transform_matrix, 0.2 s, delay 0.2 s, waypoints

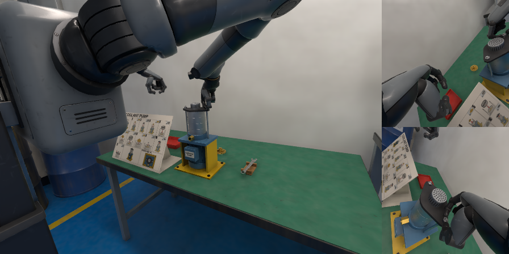R 579 -46 308, -1 -1 -100, 74 68 -1, 4, tips 17 31 107, 25 59 108, 6 44 65, -13 42 58. L 553 255 381, 0 0 -100, -97 26 0, 6, tips 17 -30 108, 25 -62 109, 6 -44 75, -13 -40 67. Base. Camera -95 -498 456, 74 61 -27, 62 -78 -8
right matrix: -0.675 0.738 -0.006 0.579 0.738 0.675 -0.011 -0.046 -0.004 -0.012 -1.000 0.308; gripper: 0.004; thumb: 0.017 0.031 0.107; index: 0.025 0.059 0.108; middle: 0.006 0.044 0.065; ring: -0.013 0.042 0.058
left matrix: -0.258 -0.966 0.004 0.553 -0.966 0.258 0.004 0.255 -0.005 -0.003 -1.000 0.381; gripper: 0.006; thumb: 0.017 -0.030 0.108; index: 0.025 -0.062 0.109; middle: 0.006 -0.044 0.075; ring: -0.013 -0.040 0.067
base: 0.000 0.000 0.000

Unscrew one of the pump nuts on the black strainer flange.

right matrix: 0.087 0.996 -0.005 0.578 0.996 -0.087 -0.010 -0.049 -0.011 -0.004 -1.000 0.309; thumb: 0.017 0.032 0.107; index: 0.025 0.060 0.108; middle: 0.006 0.045 0.064; ring: -0.014 0.042 0.058
left matrix: -0.257 -0.966 0.008 0.554 -0.966 0.257 0.004 0.254 -0.006 -0.007 -1.000 0.381; thumb: 0.017 -0.031 0.107; index: 0.025 -0.063 0.109; middle: 0.006 -0.043 0.075
